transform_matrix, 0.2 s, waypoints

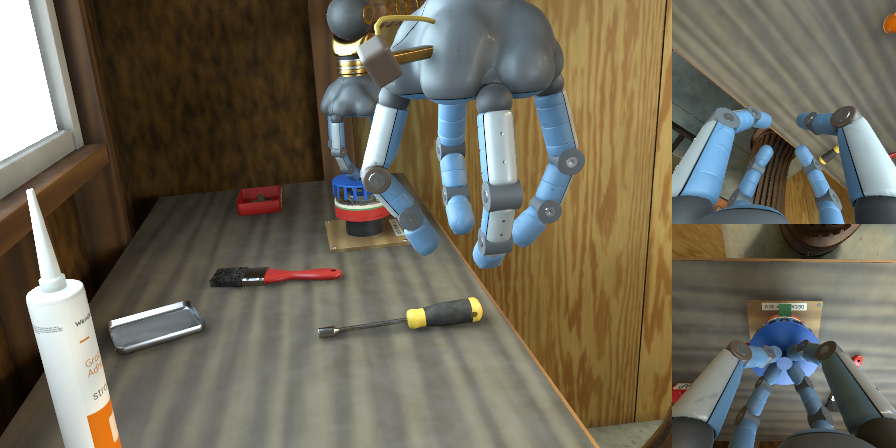R 624 -315 1078, 0 0 -100, 77 63 1, 18, tips 0 -18 178, 19 0 178, 0 19 178, -18 0 177. L 682 409 1205, 0 0 -100, 99 -12 0, 56, tips 0 38 179, 37 0 179, 0 -38 179, -38 0 179. Base. Camera 863 868 1383, -14 -94 -32, -98 18 -9
right matrix: -0.635 0.773 0.004 0.624 0.773 0.635 0.003 -0.315 0.000 0.005 -1.000 1.078; gripper: 0.018; thumb: 0.000 -0.018 0.178; index: 0.019 0.000 0.178; middle: 0.000 0.019 0.178; ring: -0.018 0.000 0.177
left matrix: 0.119 0.993 -0.001 0.682 0.993 -0.119 -0.004 0.409 -0.005 -0.001 -1.000 1.205; gripper: 0.056; thumb: 0.000 0.038 0.179; index: 0.037 0.000 0.179; middle: 0.000 -0.038 0.179; ring: -0.038 0.000 0.179
base: 0.000 0.000 0.000

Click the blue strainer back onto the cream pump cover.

right matrix: -0.635 0.773 0.004 0.624 0.773 0.635 0.003 -0.315 0.000 0.005 -1.000 1.068; gripper: 0.002; thumb: 0.001 0.006 0.162; index: -0.016 0.000 0.154; middle: 0.001 -0.016 0.153; ring: 0.014 -0.001 0.155
left matrix: 0.119 0.993 -0.001 0.683 0.993 -0.119 -0.005 0.409 -0.006 -0.001 -1.000 1.205; index: 0.038 0.000 0.179
